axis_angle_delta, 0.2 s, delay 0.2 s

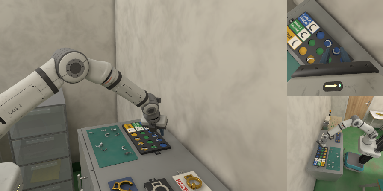R 728 368 50, 31 41 -85, 87 -49 8, 34. Base. Camera 449 -590 599, 20 92 -34, 98 -20 2

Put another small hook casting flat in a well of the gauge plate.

position: -4.5 0.0 3.0; rotation: -0.45 -0.43 0.78 40.2
